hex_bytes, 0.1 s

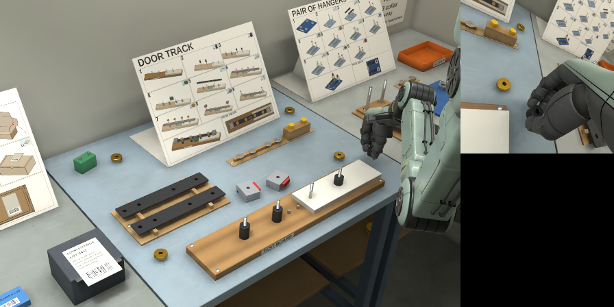R 419 909 1340, 0 100 1, -17 -1 99, 15, tips 20 37 149, 31 71 150, 8 72 150, -13 49 73. Base. Camera 1812, 2 57 82, 100 -4 0

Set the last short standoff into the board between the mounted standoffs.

9027567778087FD7B3FFF8018177FA7FD7ED7F98027F27FA8008017F4800800800
